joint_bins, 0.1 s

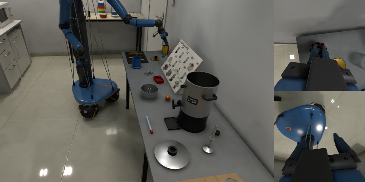R joints 10 -35 99 0 -73 -5, 136 -225 636, -15 3 -99, -9 -100 -2, 94. L joints 17 35 61 -5 -69 11, 709 422 874, 42 21 -88, 46 -89 0, 16. Torso joints 685. Base. Camera 1500 -1276 1520, -46 69 -56, 82 57 3

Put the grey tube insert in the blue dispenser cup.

128 128 128 128 128 128 255 128 128 132 129 123 126 0 128 128 128 128
